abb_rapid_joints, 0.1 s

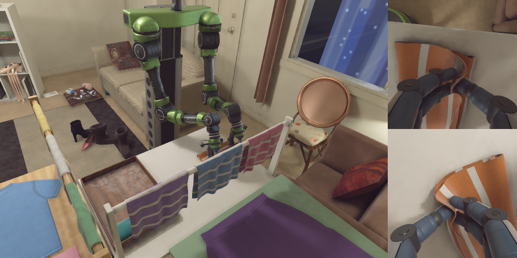R joints -17 14 97 -18 -80 -148, 577 -81 46, -6 2 -100, -96 29 7, 0, tips 0 -8 146, 12 5 147, -12 5 147. L joints -19 15 98 -13 -78 -162, 577 89 49, -6 0 -100, 100 0 -6, 0, tips 0 10 145, 12 -2 146, -12 -3 147. Torso joints 551. Base. Camera 1311 -816 1004, -63 50 -59, 60 80 5
T_ROB_R: MoveAbsJ [-17.0,14.3,97.3,-18.3,-80.4,-148.0], vmax, fine, tool0;
T_ROB_R: g_MoveTo 0.0;
T_ROB_R: Set_thumb [0.0,-7.8,145.7];
T_ROB_R: Set_index [11.5,4.8,147.0];
T_ROB_R: Set_middle [-11.5,4.6,147.2];
T_ROB_L: MoveAbsJ [-19.2,14.7,97.7,-12.7,-77.8,-162.0], vmax, fine, tool0;
T_ROB_L: g_MoveTo 0.0;
T_ROB_L: Set_thumb [0.0,10.0,145.1];
T_ROB_L: Set_index [11.5,-2.3,145.7];
T_ROB_L: Set_middle [-11.5,-3.3,146.5];
Set_torso [551.1];
Set_base [0.0,0.0,0.0];

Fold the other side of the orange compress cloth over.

T_ROB_R: MoveAbsJ [-16.7,14.6,94.2,-17.9,-78.2,-147.4], vmax, fine, tool0;
T_ROB_R: Set_thumb [0.0,7.0,138.3];
T_ROB_R: Set_index [11.5,-7.0,141.6];
T_ROB_R: Set_middle [-11.5,-7.5,140.9];
T_ROB_L: MoveAbsJ [-19.0,14.7,95.2,-12.9,-74.8,-161.6], vmax, fine, tool0;
T_ROB_L: Set_thumb [0.0,-3.6,138.9];
T_ROB_L: Set_index [11.5,5.4,142.1];
T_ROB_L: Set_middle [-11.5,7.7,141.5];
Set_base [-0.1,-0.2,0.0];
